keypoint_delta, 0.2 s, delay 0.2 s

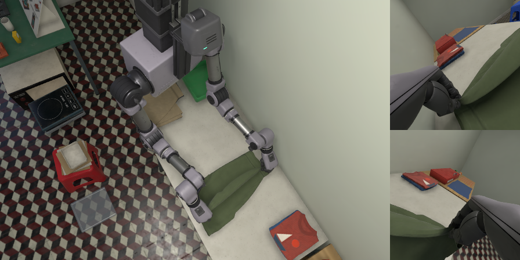R 143 1470 168, 19 98 2, 58 -10 -81, 0, tips 13 37 124, 21 50 125, 5 50 125, -11 47 122, -28 48 109. L 462 1569 417, -3 100 -8, -46 6 88, 0, tips 11 -37 124, 20 -48 125, 5 -52 127, -11 -47 122, -28 -49 110. Base. Camera 1641, 5 93 37, 100 -6 0

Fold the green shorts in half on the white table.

R529544469478501504476504503t509546471i498473485m500486492r500500500l500500500 L510513483491498524492502524t511454471i498527485m500517491r500500500l500500500 B500500500
